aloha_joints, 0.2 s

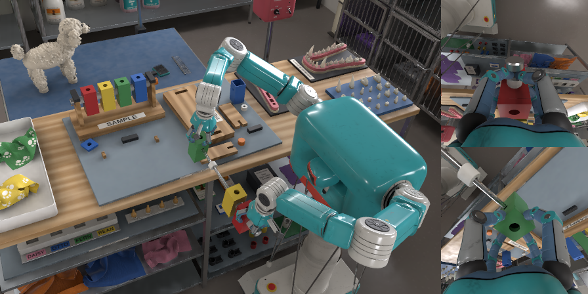R joints 112 67 -86 99 -71 101 -42, 456 -283 225, 1 -19 -98, 9 -98 19, 43, tips 0 -27 122, 27 0 122, 0 29 122, -29 0 122. L joints 112 49 -93 106 -65 61 124, 426 55 131, 3 -26 -97, 64 75 -18, 36, tips 0 10 121, 10 0 123, 0 -40 122, -40 0 122. Torso joints 389. Base. Camera 949 737 1256, -36 -63 -69, -89 44 6
[1.950, 0.847, -1.625, 1.843, -1.132, 1.062, 2.162, 0.29, 0.000, 0.010, 0.121, 0.010, 0.000, 0.123, 0.000, -0.040, 0.122, -0.040, 0.000, 0.122, 1.952, 1.173, -1.497, 1.725, -1.239, 1.763, -0.731, 0.34, 0.000, -0.027, 0.122, 0.027, 0.000, 0.122, 0.000, 0.029, 0.122, -0.029, 0.000, 0.122, 0.389, 0.000, 0.000, 0.000]

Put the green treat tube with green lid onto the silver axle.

[1.947, 0.855, -1.621, 1.850, -1.132, 1.053, 2.160, 0.17, 0.002, -0.012, 0.106, -0.028, 0.008, 0.085, 0.010, 0.001, 0.101, 0.002, 0.005, 0.099, 1.952, 1.160, -1.495, 1.727, -1.237, 1.760, -0.716, 0.22, 0.000, 0.006, 0.102, -0.016, 0.001, 0.089, -0.001, -0.016, 0.090, 0.015, 0.001, 0.091, 0.389, 0.000, 0.000, 0.000]
